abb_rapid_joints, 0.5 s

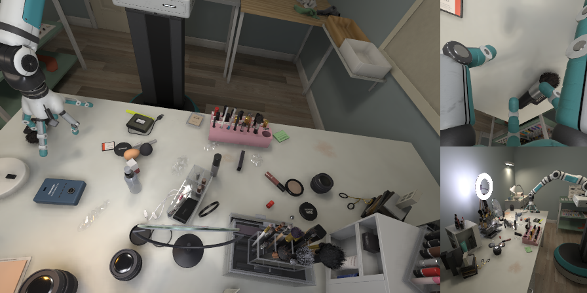R joints 11 62 70 -5 49 94, 700 -138 82, -3 -7 -100, -19 -98 7, 86, tips 0 -51 147, 111 -36 131, 30 41 146, -30 41 147, -113 -37 129. Torso joints 720. Base. Camera 1131 347 661, -60 8 -80, -5 99 14
MoveAbsJ [10.6,62.4,69.6,-5.4,49.1,94.1], vmax, fine, tool0;
g_MoveTo 85.8;
Set_thumb [0.0,-51.1,146.8];
Set_index [110.5,-36.1,131.3];
Set_middle [29.7,41.2,146.5];
Set_ring [-29.7,41.3,146.7];
Set_little [-112.6,-36.7,129.2];
Set_torso [719.9];
Set_base [0.0,0.0,0.0];

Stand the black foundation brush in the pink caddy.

MoveAbsJ [16.8,72.3,52.1,-4.1,57.3,140.0], vmax, fine, tool0;
g_MoveTo 85.6;
Set_thumb [0.0,-51.0,146.9];
Set_index [113.9,-37.1,127.8];
Set_middle [29.3,40.8,146.9];
Set_ring [-29.7,41.7,146.9];
Set_little [-112.7,-36.8,129.2];
Set_base [0.0,0.1,0.0];
